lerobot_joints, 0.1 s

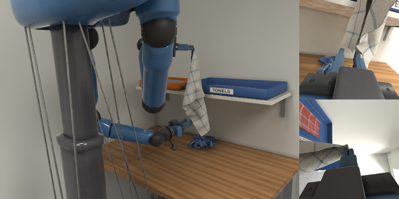R joints -52 32 113 -94 -100 -55, 500 -36 597, 67 -74 -10, 7 -8 99, 2. L joints -45 -8 84 -116 -45 119, 501 -3 214, 99 -9 12, -9 -100 0, 26. Torso joints 763. Camera -565 -805 623, 69 69 -20, 70 -71 -5
{"right_j1.pos": -51.8, "right_j2.pos": 32.4, "right_j3.pos": 112.6, "right_j4.pos": -94.5, "right_j5.pos": -100.3, "right_j6.pos": -54.7, "right_grip.pos": 2, "left_j1.pos": -44.8, "left_j2.pos": -8.2, "left_j3.pos": 83.6, "left_j4.pos": -116.2, "left_j5.pos": -44.9, "left_j6.pos": 119.2, "left_grip.pos": 27, "t1.pos": 763.2}

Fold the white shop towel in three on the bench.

{"right_j1.pos": -51.8, "right_j2.pos": 32.4, "right_j3.pos": 112.6, "right_j4.pos": -94.5, "right_j5.pos": -100.2, "right_j6.pos": -54.7, "right_grip.pos": 0, "left_j1.pos": -44.5, "left_j2.pos": -8.2, "left_j3.pos": 85.3, "left_j4.pos": -115.3, "left_j5.pos": -44.4, "left_j6.pos": 117.1, "left_grip.pos": 27, "t1.pos": 763.2}
